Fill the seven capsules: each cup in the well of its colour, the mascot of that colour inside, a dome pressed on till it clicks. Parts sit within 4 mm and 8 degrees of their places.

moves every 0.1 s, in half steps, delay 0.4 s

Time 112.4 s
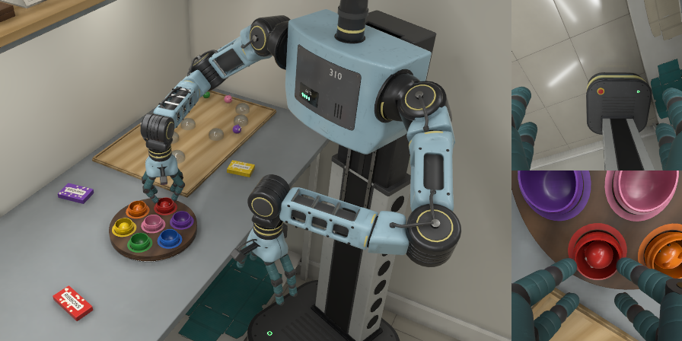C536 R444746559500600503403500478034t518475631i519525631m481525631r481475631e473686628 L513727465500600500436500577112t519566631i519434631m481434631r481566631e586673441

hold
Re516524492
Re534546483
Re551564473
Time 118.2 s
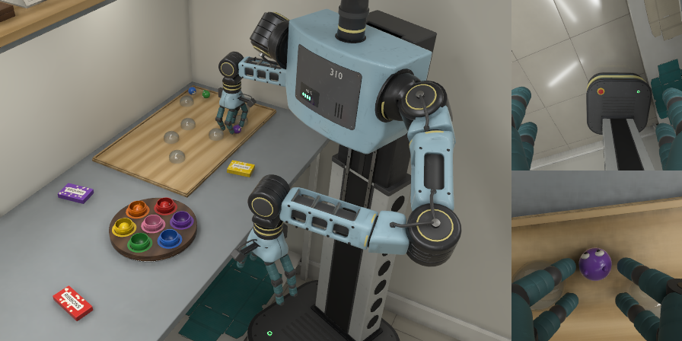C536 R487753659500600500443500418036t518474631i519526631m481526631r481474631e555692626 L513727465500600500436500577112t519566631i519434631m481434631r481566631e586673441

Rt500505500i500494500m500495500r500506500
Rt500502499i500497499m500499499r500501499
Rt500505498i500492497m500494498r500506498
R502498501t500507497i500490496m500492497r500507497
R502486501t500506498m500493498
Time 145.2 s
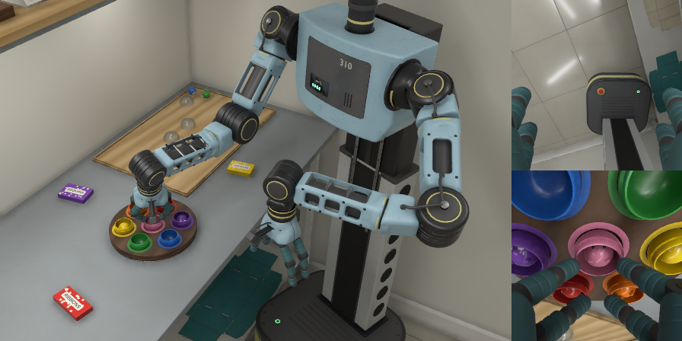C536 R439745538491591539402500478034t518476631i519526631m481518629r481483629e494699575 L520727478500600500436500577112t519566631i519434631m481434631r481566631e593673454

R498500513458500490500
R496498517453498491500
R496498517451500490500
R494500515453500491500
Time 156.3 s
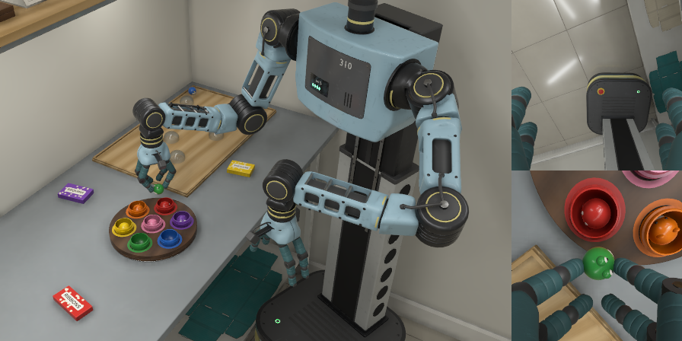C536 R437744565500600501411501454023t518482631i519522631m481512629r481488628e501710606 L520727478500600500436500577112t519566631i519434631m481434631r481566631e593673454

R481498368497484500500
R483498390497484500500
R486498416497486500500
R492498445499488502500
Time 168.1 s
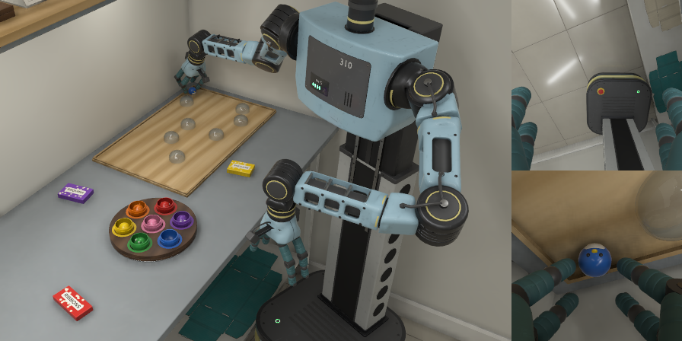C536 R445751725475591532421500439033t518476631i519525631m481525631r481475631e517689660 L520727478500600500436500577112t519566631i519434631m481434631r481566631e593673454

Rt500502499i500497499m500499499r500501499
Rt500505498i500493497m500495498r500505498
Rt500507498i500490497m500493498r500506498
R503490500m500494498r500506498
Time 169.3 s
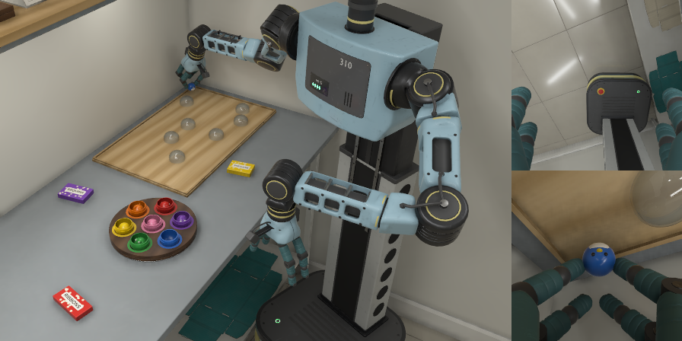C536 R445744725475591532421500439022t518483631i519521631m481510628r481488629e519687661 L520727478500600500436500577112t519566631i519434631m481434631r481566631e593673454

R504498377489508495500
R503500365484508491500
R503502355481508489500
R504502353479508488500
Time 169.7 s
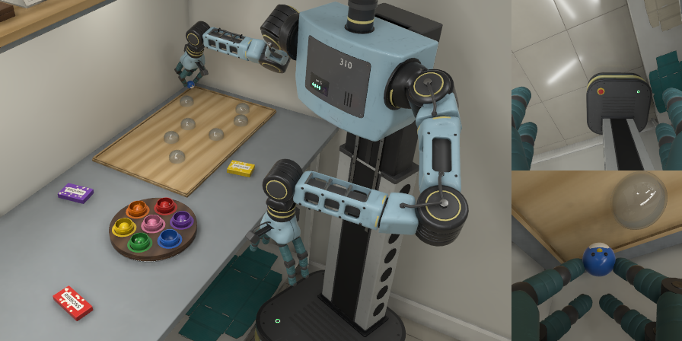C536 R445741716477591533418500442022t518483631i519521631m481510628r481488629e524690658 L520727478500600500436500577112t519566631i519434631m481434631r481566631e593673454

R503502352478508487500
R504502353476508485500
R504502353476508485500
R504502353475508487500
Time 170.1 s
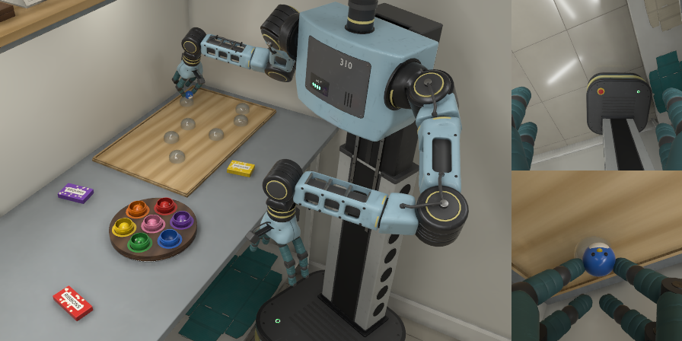C536 R446742694483595527416500446022t518483631i519521631m481510628r481488629e527695654 L520727478500600500436500577112t519566631i519434631m481434631r481566631e593673454

R504502350475508487500
R504502350475508487500
R505502351475508487500
R505502351478508489500
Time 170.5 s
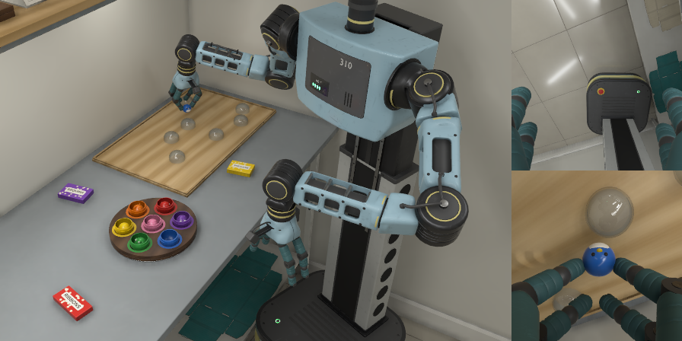C536 R446742672491598516414500450022t518483631i519521631m481510628r481488629e526699649 L520727478500600500436500577112t519566631i519434631m481434631r481566631e593673454

R504502350483508493500
R504500350489508495500
R505498349494508498500
R506498347497508498500e483528434
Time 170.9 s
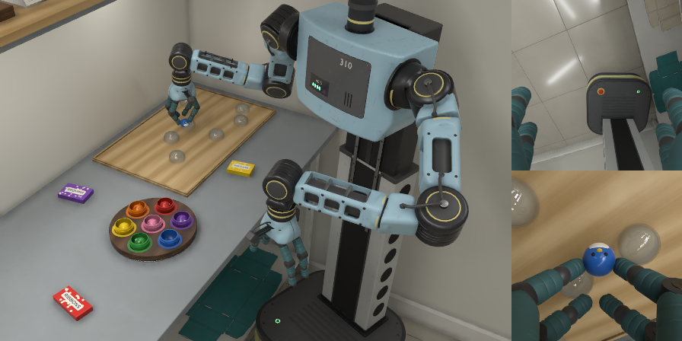C536 R447743651497600506412500453022t518483631i519521631m481510628r481488629e524702645 L520727478500600500436500577112t519566631i519434631m481434631r481566631e593673454

R506498347497508500500
R505498349497508500500
R505498349497508500500
R505498351497510500500
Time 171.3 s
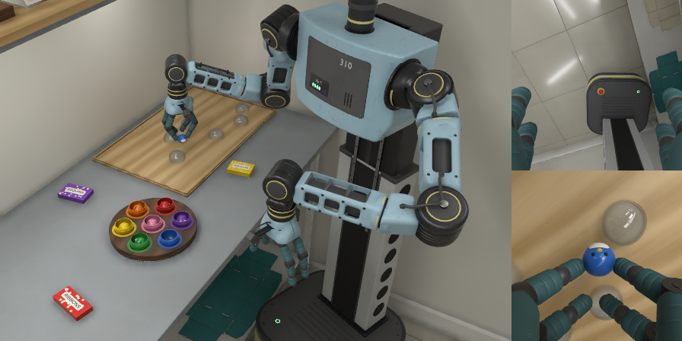C536 R448743625500600501409500458022t518483631i519521631m481510628r481488629e521708635 L520727478500600500436500577112t519566631i519434631m481434631r481566631e593673454

R507498350498510499500
R507498350498508499500
R507498350497508500500
R505498351499508502500
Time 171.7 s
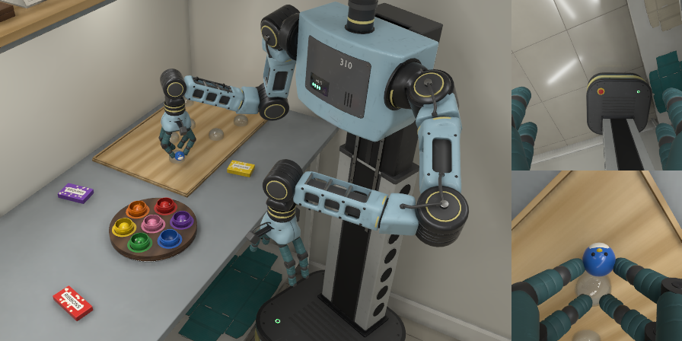C536 R448743602500600501407500462022t518483631i519521631m481510628r481488629e518711624 L520727478500600500436500577112t519566631i519434631m481434631r481566631e593673454

R505498351499508502500
R505496351499508502500
R505496351497508500500
R505498351497508500500
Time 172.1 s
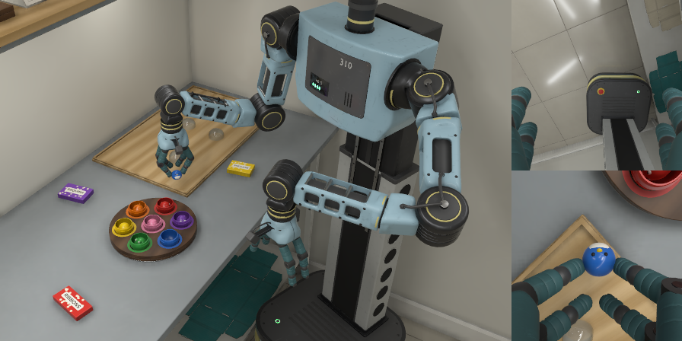C536 R449743578500600501406500467022t518483631i519521631m481510628r481488629e513713611 L520727478500600500436500577112t519566631i519434631m481434631r481566631e593673454

R505498351497508500500
R506498357497508500500
R505498369497508500500
R506498389497508500500
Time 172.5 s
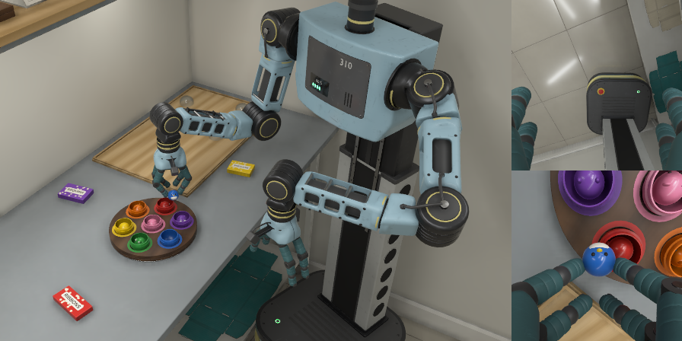C536 R450743555500600501404500471022t518483631i519521631m481510628r481488629e509711597 L520727478500600500436500577112t519566631i519434631m481434631r481566631e593673454

R504498415497508500500
R504498444
R504500471499504502500
hold
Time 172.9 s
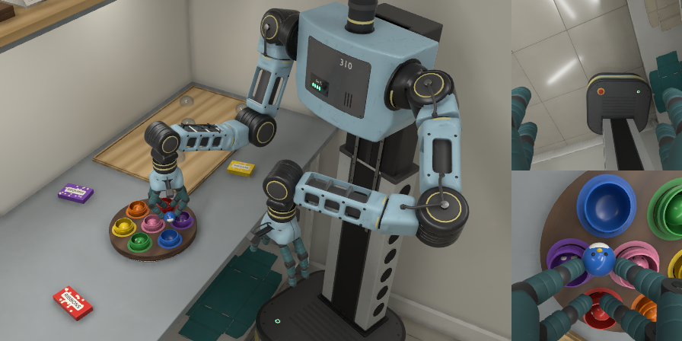C536 R451743534500600500403500475022t518483631i519521631m481510628r481488629e506707583 L520727478500600500436500577112t519566631i519434631m481434631r481566631e593673454

R501500498
hold
hold
hold
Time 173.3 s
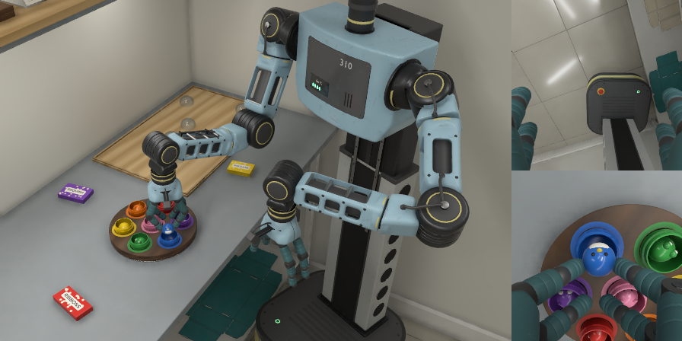C536 R451743526500600500402500478022t518483631i519521631m481510628r481488629e505705579 L520727478500600500436500577112t519566631i519434631m481434631r481566631e593673454

hold
R499500504
hold
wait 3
R501506506
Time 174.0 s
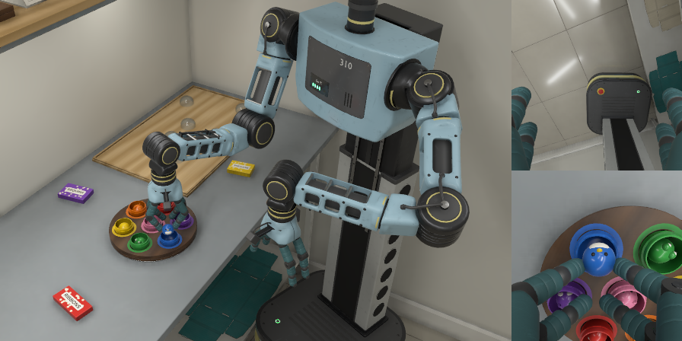C536 R451743526499600500402499478022t518483631i519521631m481510628r481488629e505705579 L520727478500600500436500577112t519566631i519434631m481434631r481566631e593673454

R503512510
R503520510
R503520510
R501518506
R500514503
R500508503
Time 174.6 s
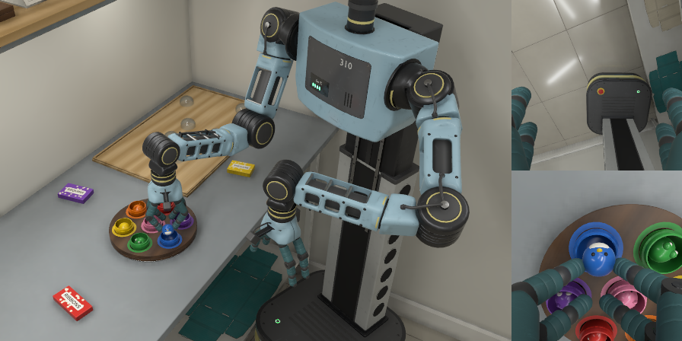C536 R451744527499600500402499478022t518483631i519521631m481510628r481488629e505705579 L520727478500600500436500577112t519566631i519434631m481434631r481566631e593673454

hold
hold
hold
Rt500502499i500495499
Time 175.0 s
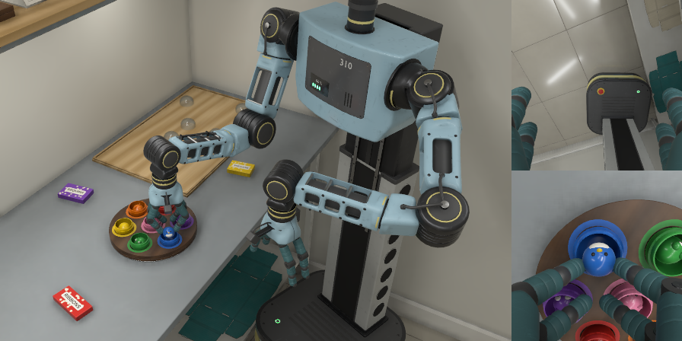C536 R451747528499600500402499478022t518483631i519521631m481510628r481488629e506706580 L520727478500600500436500577112t519566631i519434631m481434631r481566631e593673454

Rt500501500i500501500
Rt500498500i500502500m500502500r500498500
Rt500496500i500504500m500505500r500495500
Rt500493500i500506500m500511501r500491501
Ri500503500m500511502r500491502
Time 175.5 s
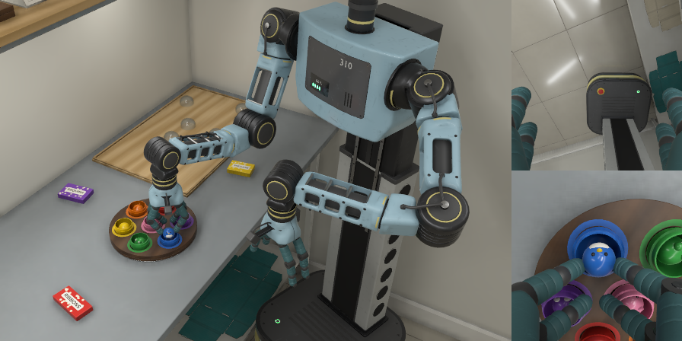C536 R451747528499600500402499478023t518482631i519521631m481510628r481488629e506706580 L520727478500600500436500577112t519566631i519434631m481434631r481566631e593673454

Ri500500499m500510502r500492502
Ri500498500
R501496498m500504501r500496501
R499490494
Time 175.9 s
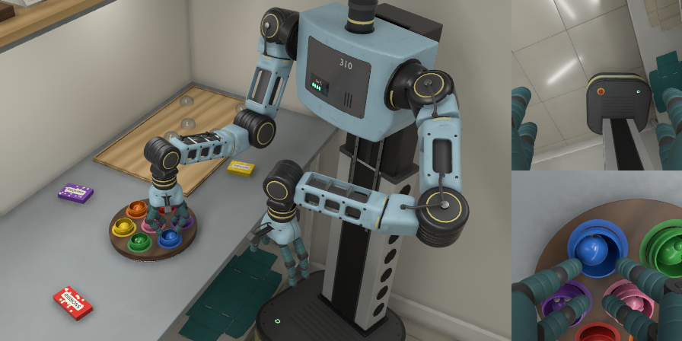C536 R451747528499600500402499478033t518477631i519526631m481516629r481483629e506706580 L520727478500600500436500577112t519566631i519434631m481434631r481566631e593673454

R497488493
hold
Rm500501500
hold
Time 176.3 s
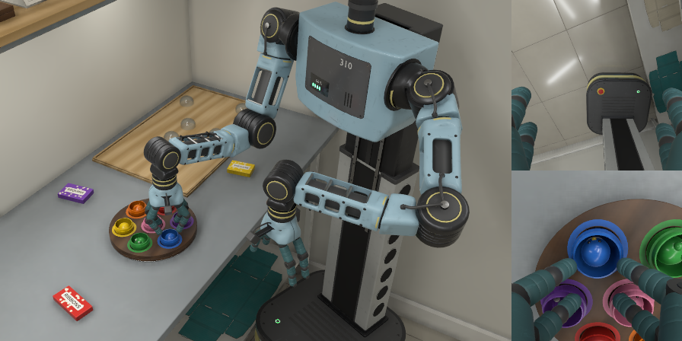C536 R451747528499600500402499478034t518475631i519525631m481523631r481477631e506706580 L520727478500600500436500577112t519566631i519434631m481434631r481566631e593673454

hold
R504500515500500497500t500493500i500508500m500508500r500492500
R508500530
R513500558
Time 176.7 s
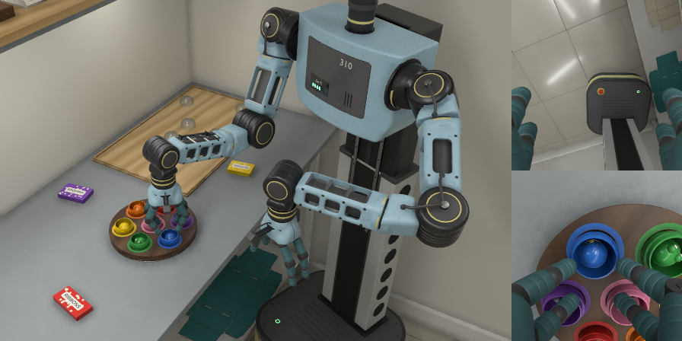C536 R451746527499600500402499478034t518475631i519525631m481525631r481475631e505705579 L520727478500600500436500577112t519566631i519434631m481434631r481566631e593673454

R517498583t500497500
R522500610
R525500626
R529500639
R528500643
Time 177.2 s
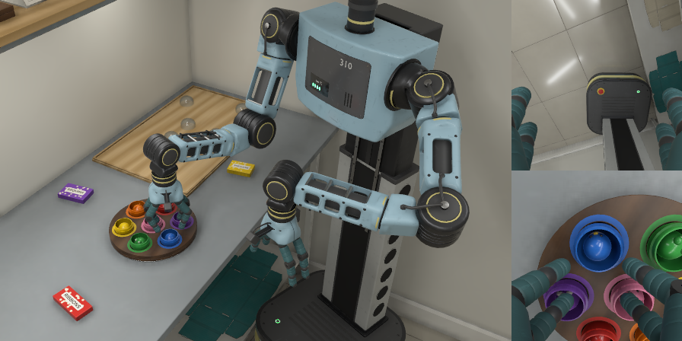C536 R452746531500600500402500478047t518468631i519532631m481532631r481469631e508708584 L520727478500600500436500577112t519566631i519434631m481434631r481566631e593673454

R530500644
R530500644
R531500645
R531500645
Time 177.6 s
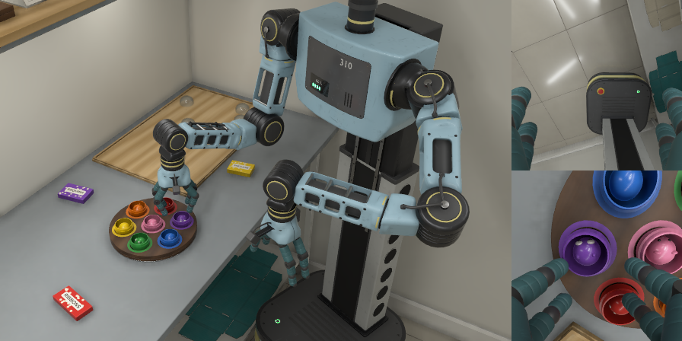C536 R455746550500600499402500478049t518468631i519532631m481532631r481468631e515712597 L520727478500600500436500577112t519566631i519434631m481434631r481566631e593673454

R530498647
R529498646
R529500646
R529500646
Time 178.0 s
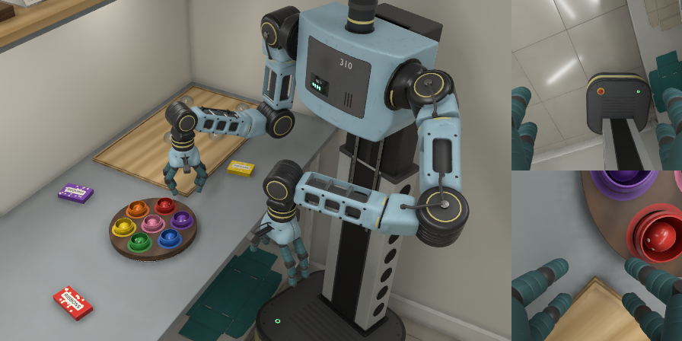C536 R459746570500600499402500478049t518468631i519532631m481532631r481468631e522714608 L520727478500600500436500577112t519566631i519434631m481434631r481566631e593673454

R530500644
R530500644
R530500644
R530500644
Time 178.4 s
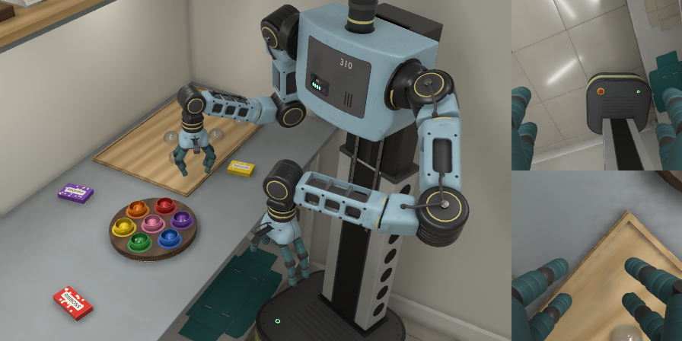C536 R464746595500600499402500478049t518468631i519532631m481532631r481468631e533711624 L520727478500600500436500577112t519566631i519434631m481434631r481566631e593673454

R531498645
R531498643
R528498633
R526498619
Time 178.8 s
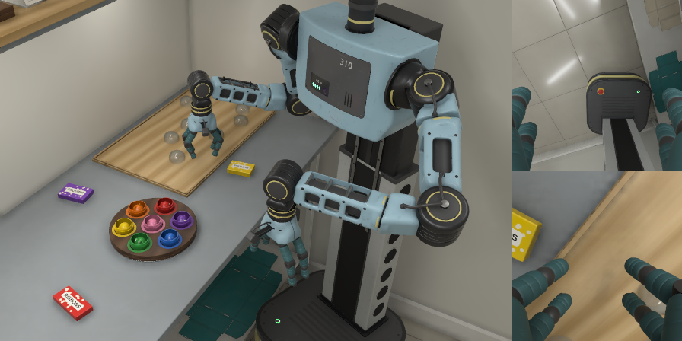C536 R467746614501600499402500478049t518468631i519532631m481532631r481468631e540707631 L520727478500600500436500577112t519566631i519434631m481434631r481566631e593673454

R521500594
R514500569
R510500541
hold
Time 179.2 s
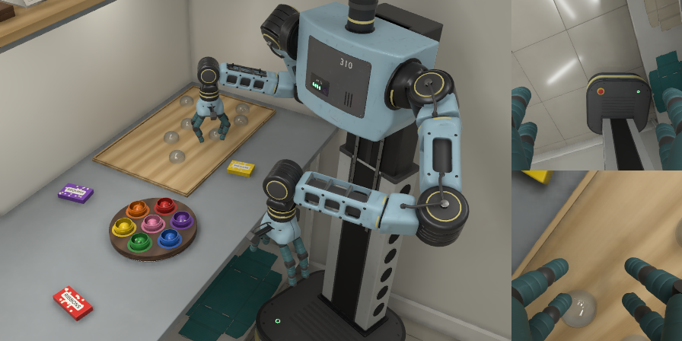C536 R472746639501600499402501478049t518468631i519532631m481532631r481468631e548701638 L520727478500600500436500577112t519566631i519434631m481434631r481566631e593673454

hold
hold
hold
R502498501
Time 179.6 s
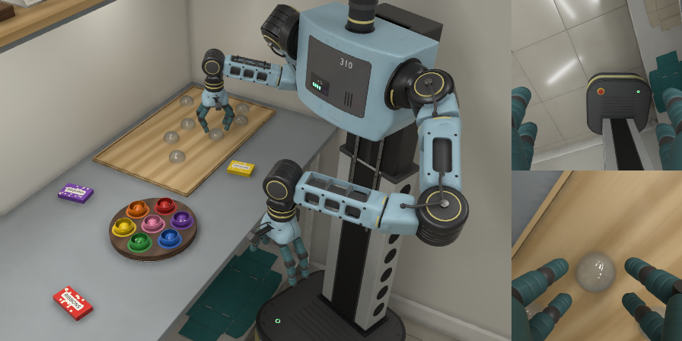C536 R474746649501600499402501478049t518468631i519532631m481532631r481468631e549699641 L520727478500600500436500577112t519566631i519434631m481434631r481566631e593673454

hold
R502506501
R500520503
R500534503
R500542503
R502540501
R502534501
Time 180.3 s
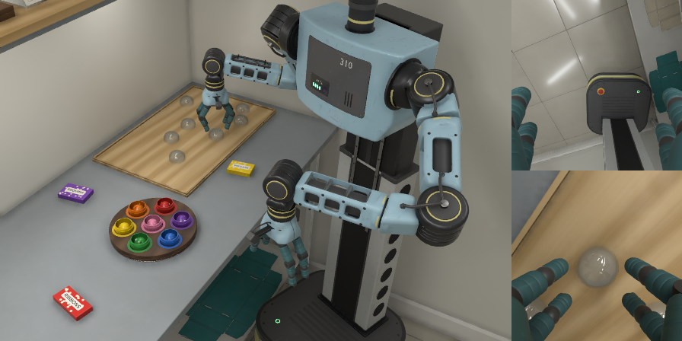C536 R474747650501600500402501478049t518468631i519532631m481532631r481468631e549699641 L520727478500600500436500577112t519566631i519434631m481434631r481566631e593673454

R503522500
R502512501
hold
hold
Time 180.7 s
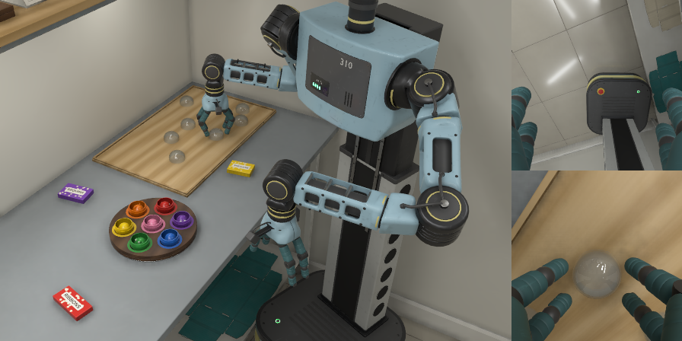C536 R474752650501600500402501478049t518468631i519532631m481532631r481468631e549699640 L520727478500600500436500577112t519566631i519434631m481434631r481566631e593673454

hold
Rt500506500i500494500m500494500r500506500
Rt500501500i500498500m500498500r500502500
Rt500505499i500492498m500492499r500508499
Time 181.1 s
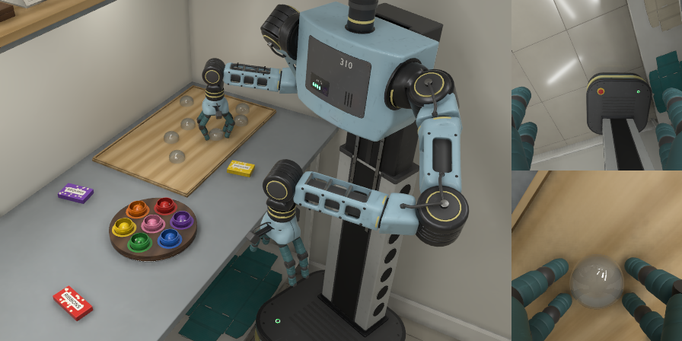C536 R474755650501600500402501478049t518468631i519532631m481532631r481468631e549700639 L520727478500600500436500577112t519566631i519434631m481434631r481566631e593673454

Rt500505500i500494500m500495500r500505500
Rt500505500i500495500
Rt500499500i500501500m500496500r500499500
Rt500501499i500496499r500503499
Rt500505499i500490498m500492498r500509498
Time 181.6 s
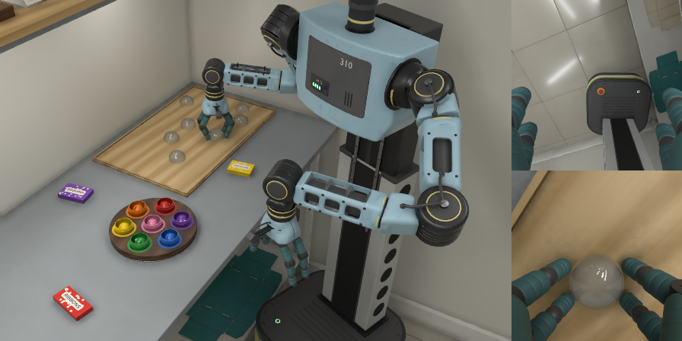C536 R474755650501600500402501478043t518470631i519529631m481529631r481471631e549700639 L520727478500600500436500577112t519566631i519434631m481434631r481566631e593673454

R502498501i500491498m500493498
R503486500t500504500i500494499m500495499r500507499
R503472500500502503500
R502456501
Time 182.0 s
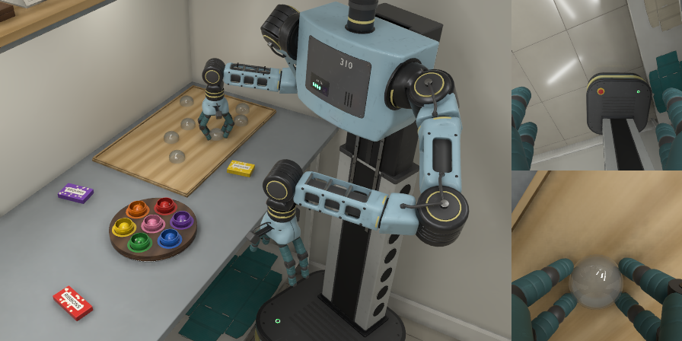C536 R474755650501600500402501478038t518472631i519526631m481525631r481473631e549700639 L520727478500600500436500577112t519566631i519434631m481434631r481566631e593673454

R501450498
R499456487500500500500
R497468473
R494482447
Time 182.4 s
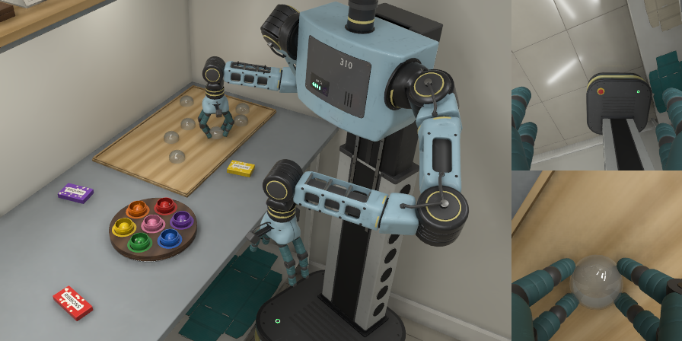C536 R474752650500600500402500479036t519474631i519525631m481525631r481475631e550699640 L520727478500600500436500577112t519566631i519434631m481434631r481566631e593673454

R489492423
R486496396
R481498378e475532463
R482500367
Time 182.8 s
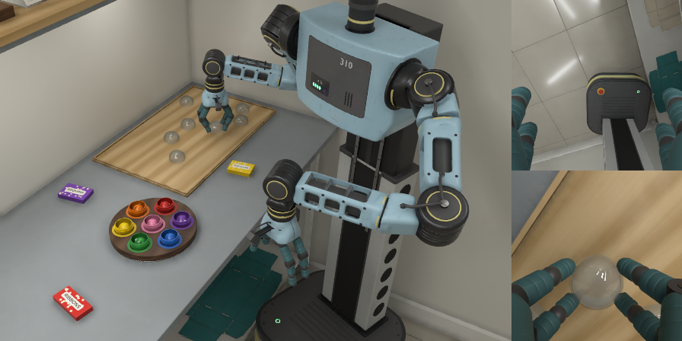C536 R474746647500600500402500479036t519474631i519525631m481525631r481475631e549699640 L520727478500600500436500577112t519566631i519434631m481434631r481566631e593673454

R480500363
R478498362
R478498362
R478498362
